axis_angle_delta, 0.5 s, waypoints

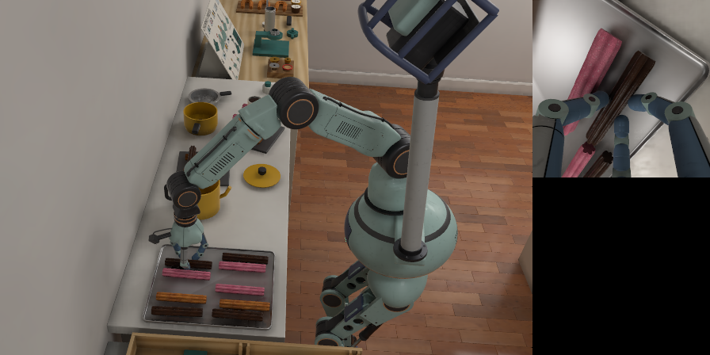R 497 300 874, -1 0 -100, 12 -99 0, 24, tips 0 -25 146, 15 9 146, -15 9 145. Base. Camera 134 1317 2036, 12 -77 -63, -98 -19 5

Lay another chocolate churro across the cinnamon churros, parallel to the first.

position: 0.3 -1.9 5.3; rotation: -0.01 0.00 1.00 3.9; gripper: 0.7; thumb: 0.0 0.4 -0.1; index: -0.3 -0.2 -0.1; middle: 0.2 -0.1 -0.1
base: 0.0 0.0 0.0
